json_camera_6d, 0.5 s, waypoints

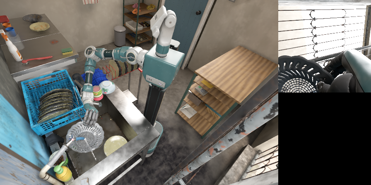R -292 195 861, -12 92 -38, 75 -17 -64, 0, tips 16 43 123, 22 58 124, 5 51 126, -12 49 122, -28 52 110. Base. Camera 1251, 9 -66 -75
{"arm": {"position": [-0.292, 0.195, 0.861], "rotation": [0.655, 0.364, 0.663, 0.746, -0.167, -0.645], "gripper": 0.000, "thumb": [0.016, 0.043, 0.123], "index": [0.022, 0.058, 0.124], "middle": [0.005, 0.051, 0.126], "ring": [-0.012, 0.049, 0.122], "little": [-0.028, 0.052, 0.110]}, "base": [0.000, 0.000, 0.000]}

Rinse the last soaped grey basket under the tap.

{"arm": {"position": [-0.293, 0.195, 0.859], "rotation": [0.696, 0.345, 0.630, 0.707, -0.180, -0.684], "gripper": 0.000, "thumb": [0.008, 0.064, 0.112], "index": [0.021, 0.047, 0.120], "middle": [0.005, 0.036, 0.117], "ring": [-0.012, 0.050, 0.122], "little": [-0.028, 0.052, 0.110]}, "base": [0.000, 0.000, 0.001]}
